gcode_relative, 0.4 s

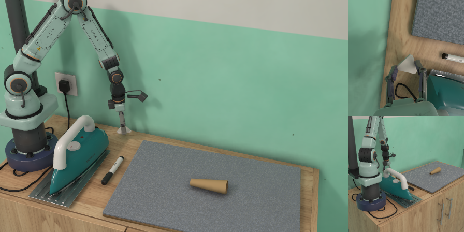R 248 183 60, 8 2 -100, 47 -88 2, 43. Camera 765 -887 864, -25 80 -54, 95 31 2

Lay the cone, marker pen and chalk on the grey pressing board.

G91 G1 X76.7 Y-26.7 Z1.1 A-0.3 B0.2 C16.3 S33.4
